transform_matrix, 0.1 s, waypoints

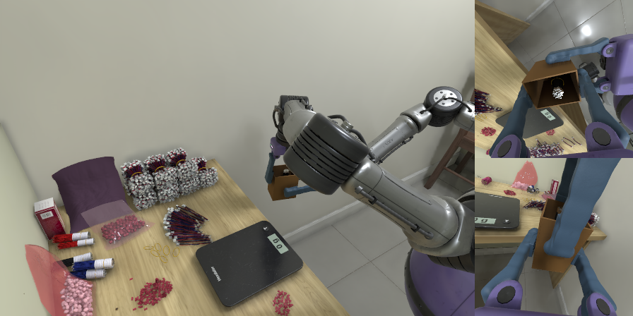R 462 320 61, 33 93 -17, 94 -34 0, 52. L 464 331 97, 0 0 -100, -31 -95 0, 74. Camera -54 796 649, 70 -41 -59, -50 -87 2
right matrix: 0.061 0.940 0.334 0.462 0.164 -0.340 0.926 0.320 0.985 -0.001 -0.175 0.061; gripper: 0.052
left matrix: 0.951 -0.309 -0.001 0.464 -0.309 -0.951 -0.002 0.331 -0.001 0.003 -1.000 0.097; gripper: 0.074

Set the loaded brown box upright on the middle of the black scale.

right matrix: 0.057 0.941 0.334 0.462 0.167 -0.339 0.926 0.320 0.984 0.003 -0.176 0.061; gripper: 0.090
left matrix: 0.952 -0.307 0.005 0.464 -0.307 -0.952 -0.005 0.331 0.006 0.003 -1.000 0.098; gripper: 0.072
